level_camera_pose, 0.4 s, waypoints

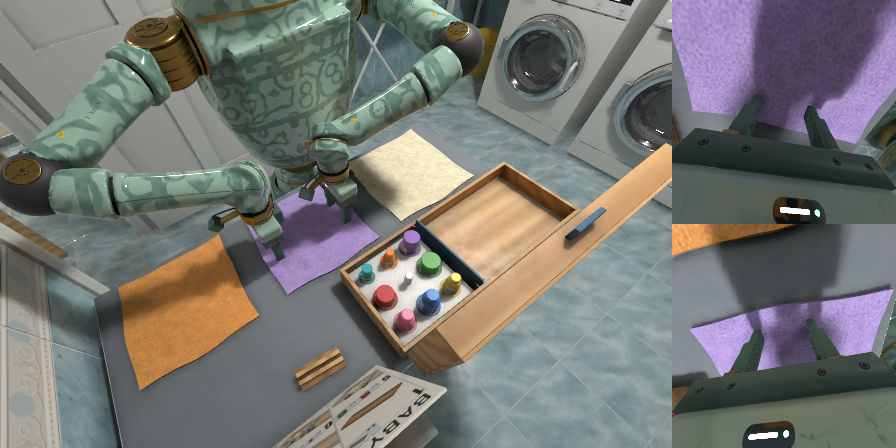R -201 606 385, 1 100 -1, -56 1 83, 59. L -45 606 482, 0 100 -1, -56 1 83, 60. Base. Camera 1422, -7 81 58, 100 8 0
R450651346501600499444501583059 L489651371500600499444501583060 B500500500

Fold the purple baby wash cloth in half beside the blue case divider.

R450652346501600499444501583056 L489652370500600499444501583056
